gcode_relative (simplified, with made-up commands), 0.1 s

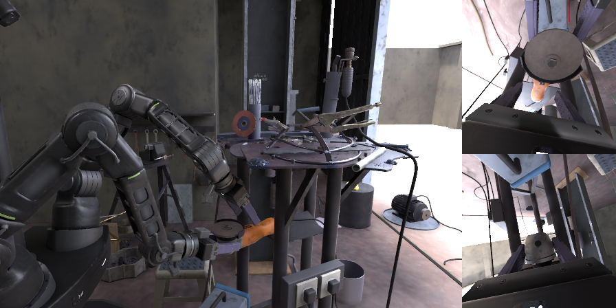R 547 114 588, 71 63 -31, -67 75 0, 64. L 607 148 662, 45 34 -83, -57 82 2, 79. Camera 535 -713 1059, 3 98 -22, 100 -3 0

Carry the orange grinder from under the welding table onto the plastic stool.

T1 G91 G1 X0.0 Y0.0 Z0.0 A0.0 B0.0 C0.0 S54.6
T2 G91 G1 X4.0 Y5.1 Z-4.7 A0.7 B-0.4 C0.5 S79.0
